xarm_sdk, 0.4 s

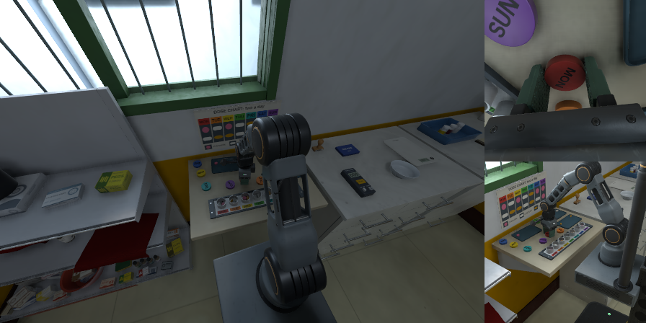R 483 -18 15, 0 1 -100, 95 -30 0, 45. Base. Camera 16 142 649, 66 -21 -72, -30 -95 0
arm.set_servo_cartesian([482.6, -17.9, 15.0, -179.9, -0.3, 72.5])
arm.set_gripper_position(407)
base.move(0.0, 0.0, 0.0)

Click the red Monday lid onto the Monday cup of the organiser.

arm.set_servo_cartesian([482.3, -17.2, 28.4, -179.9, -0.2, 72.5])
arm.set_gripper_position(317)
